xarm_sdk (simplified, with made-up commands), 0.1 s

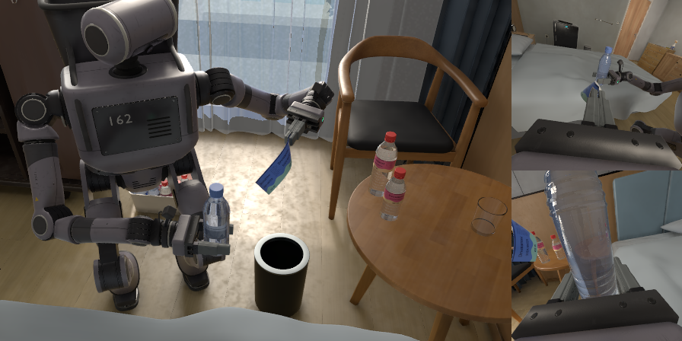R 500 136 758, 42 91 -4, 91 -42 0, 57. L 318 374 884, 63 -74 -21, -75 -66 5, 2. Camera 1227 -74 1533, -75 29 -60, 35 94 2
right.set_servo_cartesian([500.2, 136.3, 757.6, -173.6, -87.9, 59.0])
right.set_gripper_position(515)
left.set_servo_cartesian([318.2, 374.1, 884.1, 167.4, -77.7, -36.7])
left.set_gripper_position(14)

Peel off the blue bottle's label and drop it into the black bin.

right.set_servo_cartesian([500.2, 136.2, 758.5, -174.2, -87.8, 59.5])
right.set_gripper_position(459)
left.set_servo_cartesian([293.5, 394.2, 848.2, 167.9, -73.6, -33.6])
left.set_gripper_position(0)
